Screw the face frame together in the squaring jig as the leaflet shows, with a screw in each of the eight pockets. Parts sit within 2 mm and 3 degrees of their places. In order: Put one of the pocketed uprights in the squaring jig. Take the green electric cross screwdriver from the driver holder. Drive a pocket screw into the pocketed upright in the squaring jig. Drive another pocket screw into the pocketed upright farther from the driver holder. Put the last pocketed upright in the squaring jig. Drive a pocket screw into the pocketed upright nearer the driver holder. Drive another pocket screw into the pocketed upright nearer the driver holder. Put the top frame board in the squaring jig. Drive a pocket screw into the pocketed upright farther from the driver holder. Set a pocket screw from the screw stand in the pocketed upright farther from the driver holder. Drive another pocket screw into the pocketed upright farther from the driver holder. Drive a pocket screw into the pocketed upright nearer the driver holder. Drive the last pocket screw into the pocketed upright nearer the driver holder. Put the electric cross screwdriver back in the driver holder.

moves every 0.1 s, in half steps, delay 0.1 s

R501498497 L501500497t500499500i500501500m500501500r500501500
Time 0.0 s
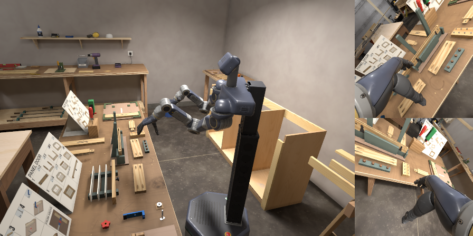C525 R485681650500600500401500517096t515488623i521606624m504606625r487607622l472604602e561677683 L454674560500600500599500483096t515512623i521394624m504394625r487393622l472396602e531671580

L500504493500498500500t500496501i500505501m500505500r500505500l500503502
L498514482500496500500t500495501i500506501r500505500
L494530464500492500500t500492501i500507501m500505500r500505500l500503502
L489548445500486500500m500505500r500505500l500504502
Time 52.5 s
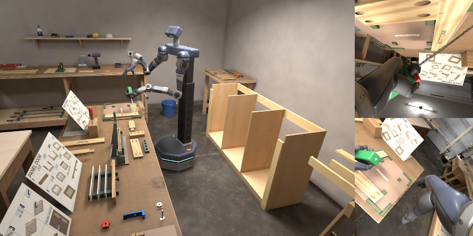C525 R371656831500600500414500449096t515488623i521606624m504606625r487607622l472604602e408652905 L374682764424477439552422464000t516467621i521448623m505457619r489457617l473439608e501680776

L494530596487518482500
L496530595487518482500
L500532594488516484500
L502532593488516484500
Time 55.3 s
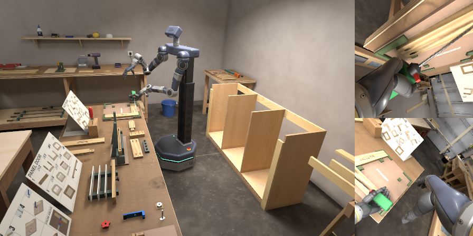C525 R371656832500600500414500449096t515488623i521606624m504606625r487607622l472604602e408652905 L372704808406489468520405475000t516467621i521448623m505457619r489457617l473438608e488678778

L504506491i499521489
L504504488i498519491
L508504486i498515493
L509504485
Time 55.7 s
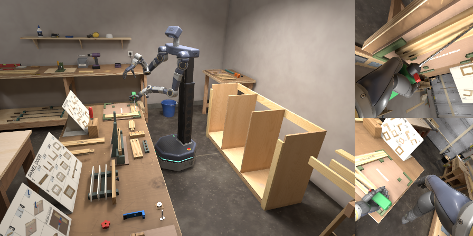C525 R371656832500600500414500449096t515488623i521606624m504606625r487607622l472604602e408652905 L373706806406489468519405475000t516467621i521449623m505457619r489457617l473438608e489678777

L507502484i498513495r500502498
L505502482i497509497
L507504481
L507502484i496516493r500501500
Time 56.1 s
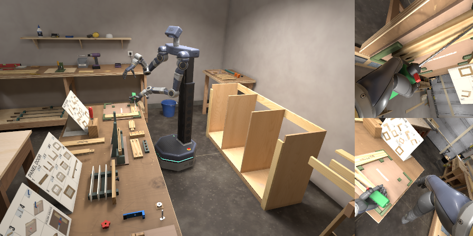C525 R371656832500600500414500449096t515488623i521606624m504606625r487607622l472604602e408652905 L374707803406489468519405475000t516467621i523448624m505457619r489457616l473438608e492679777

L506502487i497518491l501502500
L506502487i496515493
L507504481i496512495r501502499
L508506479i498515494
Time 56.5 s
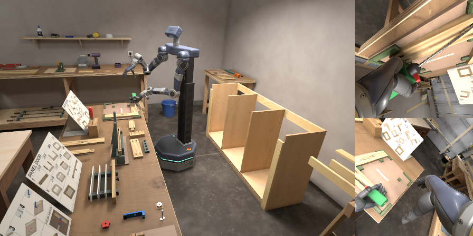C525 R371656832500600500414500450096t515488623i521606624m504606625r487607622l472604602e408652905 L375708801406489469520405475000t516467621i522449623m505457619r489457617l473438608e494679776

L507508474
L507510470t501478493i500520491r500502498
L507512470i503518492
L506514468t506471487r499495503l501499501
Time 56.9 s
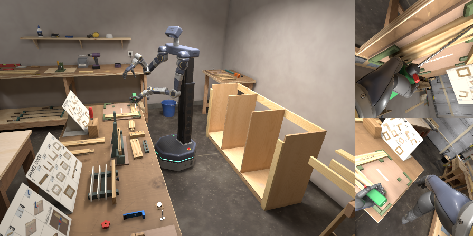C525 R371656832500600500414500450096t515488623i521606624m504606625r487607622l472604602e408652905 L375708800406489468520405475000t514467621i517448623m505457619r489457616l472438608e495679776

L505514466
L508514467
hold
L508516467
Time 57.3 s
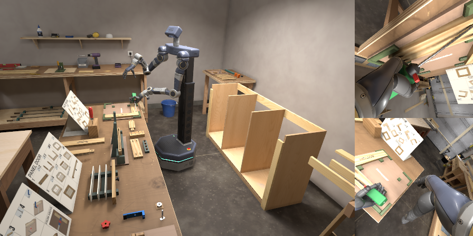C525 R371656832500600500414500450096t515488623i521606624m504606625r487607622l472604602e408652905 L375708799406489468520405474000t515465620i519448623m505457619r488453619l470436609e495679776

L508516467
hold
L509518466
hold
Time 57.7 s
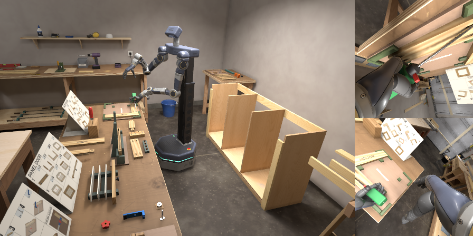C525 R371656832500600500414500449096t515488623i521606624m504606625r487607622l472604602e408652905 L375708799406489467520406474000t515465620i519449623m505457619r488452619l470436609e495679776

hold
hold
L509518466
hold
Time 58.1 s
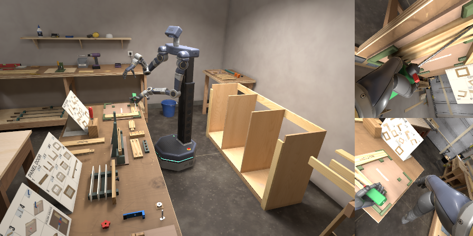C525 R371656832500600500414500449096t515488623i521606624m504606625r487607622l472604602e408652905 L375708799406488467521406474000t515465620i519449623m505457619r488452619l470436609e496679776

L509518466
hold
L508518464
hold
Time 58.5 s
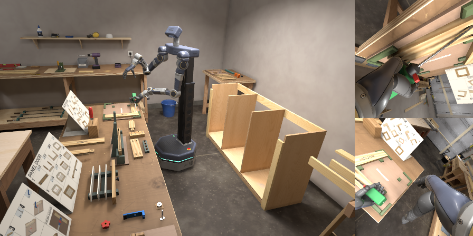C525 R371656832500600500414500450096t515488623i521606624m504606625r487607622l472604602e408652905 L375708798406488468521406475000t515465620i519449623m505457619r488452619l470436609e496680776

L509518466501502497500
hold
L509520466
hold
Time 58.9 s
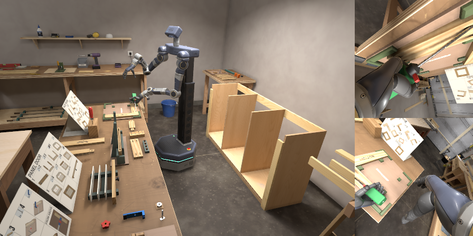C525 R371656832500600500414500450096t515488623i521606624m504606625r487607622l472604602e408652905 L375708798406488467521406474000t515465620i519449623m505457619r488452619l470436609e496680776

L509520466
hold
hold
L509520466
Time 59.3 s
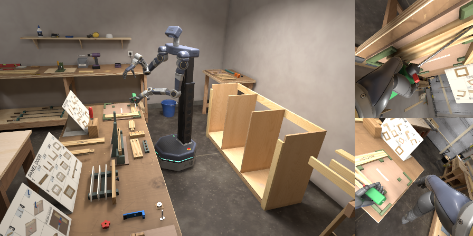C525 R371656832500600500414500450096t515488623i521606624m504606625r487607622l472604602e408652905 L376708798406488467521406475000t515465620i519449623m505457619r488452619l470436609e496680776

hold
L509520466
L509520466
L509520466
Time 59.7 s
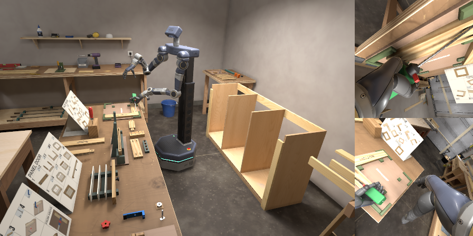C525 R371656832500600500414500450096t515488623i521606624m504606625r487607622l472604602e408652905 L376708797406488467521406475000t515465620i519449623m505457619r488452619l470436609e497680776

L509520466
L509520466
hold
L509520466
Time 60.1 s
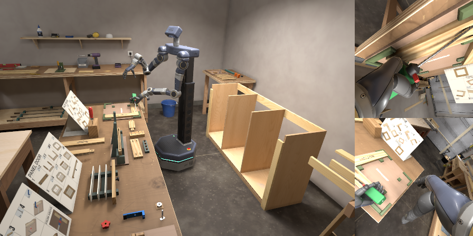C525 R371656832500600500414500450096t515488623i521606624m504606625r487607622l472604602e408652905 L376708797406488467521406475000t515465620i519449623m505457619r488452619l470436609e497680776

hold
hold
L510522468
hold
